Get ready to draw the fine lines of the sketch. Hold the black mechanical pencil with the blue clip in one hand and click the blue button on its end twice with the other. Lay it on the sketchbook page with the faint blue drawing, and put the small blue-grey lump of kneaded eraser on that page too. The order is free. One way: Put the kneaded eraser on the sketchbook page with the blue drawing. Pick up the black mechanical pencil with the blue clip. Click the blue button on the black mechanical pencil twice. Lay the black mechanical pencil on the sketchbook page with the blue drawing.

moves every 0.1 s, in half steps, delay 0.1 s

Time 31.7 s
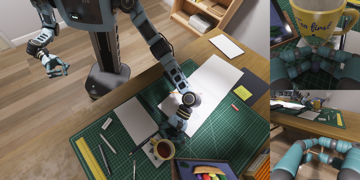C561 R413647356579523443444487418000t501500632i519513606m481512606r481488606e358658459 L543664275457559432415500553007t519511609i519488609m481485610r481517610e538627384

Lt500495500i500505500r500499499
Lt500495500i500505500
Lt500495500i500505500
L500500503t500495500i500505500r500499499
L501492504t500495499i500506499
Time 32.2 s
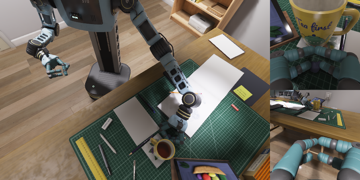C561 R413647356578523443444487418000t501500632i519513606m481512606r481488606e358658459 L543664275457559432415500553000t519505610i519493610m481485610r481517610e538627384

L502480509i500507498
L508458519t500497497i500504496m500503498r500497498
L516440531t500496496i500505495m500504498r500496498
L528438560
L539448585
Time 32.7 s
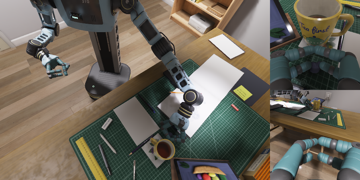C561 R413647355579523443444487418000t501500632i519513606m481512606r481488606e358658459 L545658278458559431415500552000t519504611i519493611m481486609r481516609e542627389

L547466610
L550478620e559496618
L544496613e546498608
L537510595
L525522566i500505497
